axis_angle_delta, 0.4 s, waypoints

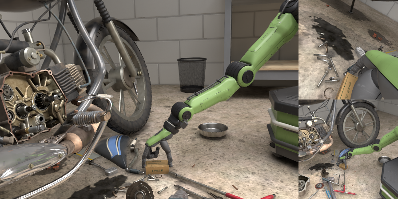R 682 -271 36, 8 15 -99, 89 -46 0, 60, tips 15 -5 124, 15 96 125, 6 44 72, -10 40 64. Camera 1140 579 519, -45 -86 -23, -88 47 -4

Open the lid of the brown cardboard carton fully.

position: 0.0 0.0 0.9; gripper: 5.8; thumb: 0.0 0.2 0.0; index: 0.0 -0.1 0.1; middle: 0.0 0.0 0.0; ring: 0.0 0.0 0.0
